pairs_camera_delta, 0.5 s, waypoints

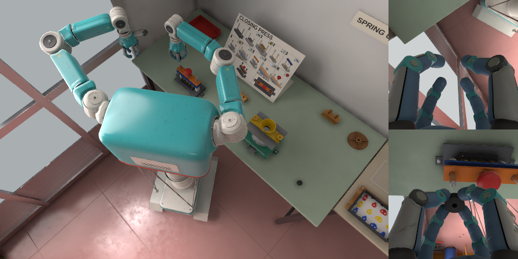R -81 -383 1334, 4 44 90, 4 90 -44, 19, tips 0 -14 123, 17 0 122, 0 18 123, -16 0 123. L -306 -386 1258, 6 39 92, 85 46 -25, 32, tips 0 23 123, 23 0 123, 0 -22 123, -23 0 123. Base. Camera 1258, -6 -39 -92

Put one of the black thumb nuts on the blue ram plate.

R: position x=+0 y=+10 z=+22 rotation rx=+0.2 ry=-0.1 rz=+0.2 grip=-15 thumb thumb_x=+0 thumb_y=+10 thumb_z=-5 index index_x=-12 index_y=+1 index_z=-6 middle middle_x=+0 middle_y=-15 middle_z=-7 ring ring_x=+13 ring_y=+1 ring_z=-6 | L: position x=+0 y=+0 z=+0 grip=-1 thumb thumb_x=+0 thumb_y=+0 thumb_z=+1 index index_x=+0 index_y=+0 index_z=+0 middle middle_x=+0 middle_y=+0 middle_z=+0 ring ring_x=+0 ring_y=+0 ring_z=+0 | base forward=+0 left=+0 turn_left=+0.0
